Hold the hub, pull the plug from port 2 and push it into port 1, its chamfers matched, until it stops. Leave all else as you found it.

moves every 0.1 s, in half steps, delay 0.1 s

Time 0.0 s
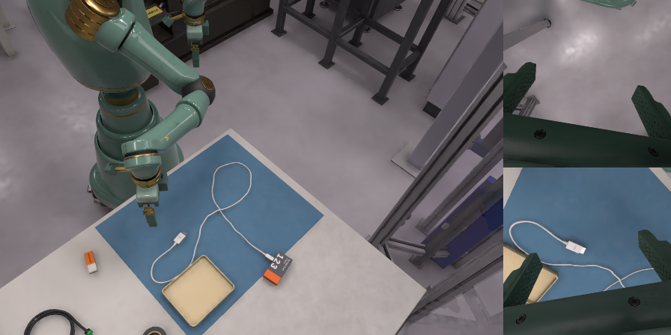C555 R452730378501600500490500599110e477691445 L468723523499600501490499599110e477668594

hold
R498498499
R497496496499498502500
R498492490495494504500
R499486481492490507500
R498480474488488510500
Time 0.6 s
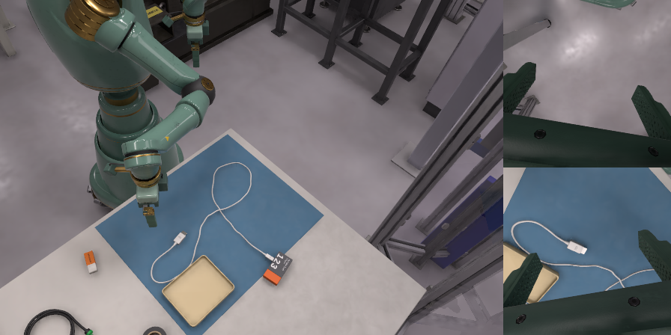C555 R451729377499600498488502599110e477691445 L468723523499600501490499599110e477668594

R497472467485484515500
R500466462482480518500
R503458456478478520500
R505450451476474524500
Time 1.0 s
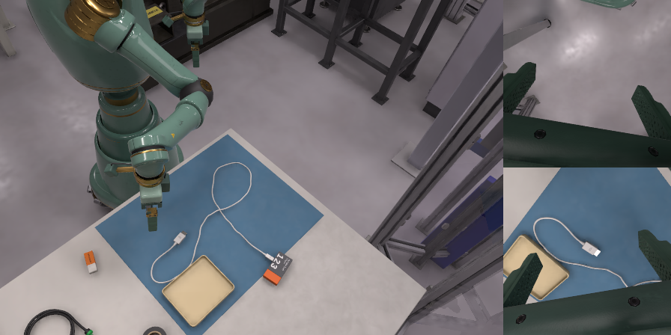C555 R451724371490599488476510597110e475693444 L468723523499600501490499599110e477668594

R509442448474470527500
R517432446471466530500
R529424445467464533500
R539416446464462538500
